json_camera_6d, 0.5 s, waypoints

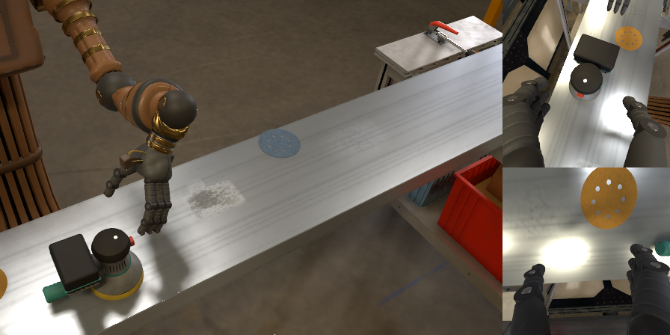R -581 265 1018, -9 70 71, 83 -34 44, 126, tips 0 -75 145, 23 74 147, 0 74 147, -23 74 147. L -251 84 1123, -46 85 26, -73 -53 44, 116, tips 0 67 145, 23 -66 147, 0 -66 147, -23 -66 147. Camera 2069, 9 -70 -71
{"right": {"position": [-0.581, 0.265, 1.018], "rotation": [-0.546, -0.626, 0.556, 0.833, -0.338, 0.438], "gripper": 0.126, "thumb": [0.000, -0.075, 0.145], "index": [0.023, 0.074, 0.147], "middle": [0.000, 0.074, 0.147], "ring": [-0.023, 0.074, 0.147]}, "left": {"position": [-0.251, 0.084, 1.123], "rotation": [-0.509, -0.008, -0.861, -0.730, -0.526, 0.436], "gripper": 0.116, "thumb": [0.000, 0.067, 0.145], "index": [0.023, -0.066, 0.147], "middle": [0.000, -0.066, 0.147], "ring": [-0.023, -0.066, 0.147]}}

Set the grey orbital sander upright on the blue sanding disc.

{"right": {"position": [-0.580, 0.264, 1.018], "rotation": [-0.546, -0.626, 0.556, 0.833, -0.338, 0.438], "gripper": 0.126, "thumb": [0.000, -0.075, 0.145], "index": [0.023, 0.074, 0.147], "middle": [0.000, 0.074, 0.147], "ring": [-0.023, 0.074, 0.147]}, "left": {"position": [-0.268, 0.112, 1.110], "rotation": [-0.585, -0.010, -0.811, -0.665, -0.567, 0.486], "gripper": 0.116, "thumb": [0.000, 0.068, 0.145], "index": [0.023, -0.066, 0.146], "middle": [0.000, -0.066, 0.146], "ring": [-0.023, -0.066, 0.146]}}
